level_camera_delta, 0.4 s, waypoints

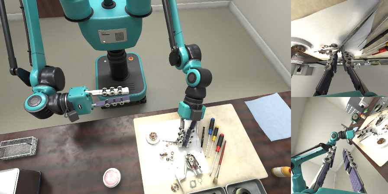R -55 443 254, 98 1 18, 4 96 -29, 24. L 176 598 138, -10 72 -68, 98 17 5, 15. Camera 1436, 4 87 49, 100 -4 0

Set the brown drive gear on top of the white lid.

R500500500500500500500 L505496492522490495492
